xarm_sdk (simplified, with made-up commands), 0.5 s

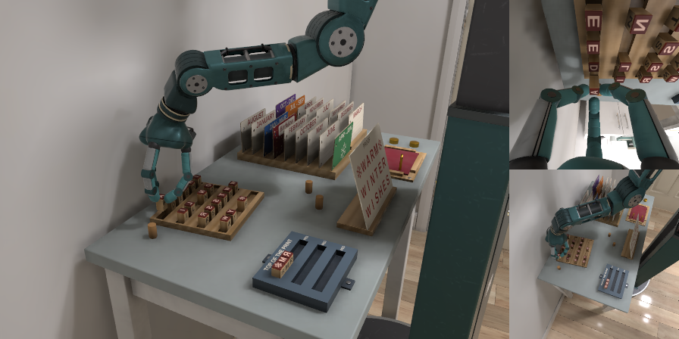R 372 360 63, -11 39 -92, -96 21 20, 15, tips 0 -17 152, 15 9 152, -12 7 151. Base. Camera -238 854 472, 55 -72 -43, -80 -60 -1
arm.set_servo_cartesian([372.3, 359.8, 62.8, 167.6, 20.4, -106.6])
arm.set_gripper_position(87)
arm.move_thumb(0.0, -16.9, 151.8)
arm.move_index(15.1, 8.7, 151.8)
arm.move_middle(-11.6, 6.7, 150.5)
base.move(0.0, 0.0, 0.0)

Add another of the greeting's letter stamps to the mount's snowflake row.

arm.set_servo_cartesian([289.3, 351.6, 81.0, 167.4, 21.0, -108.6])
arm.set_gripper_position(67)
arm.move_thumb(0.0, -14.8, 150.9)
arm.move_index(12.6, 7.0, 150.7)
arm.move_middle(-12.0, 6.7, 150.8)
base.move(0.1, 0.0, 0.0)
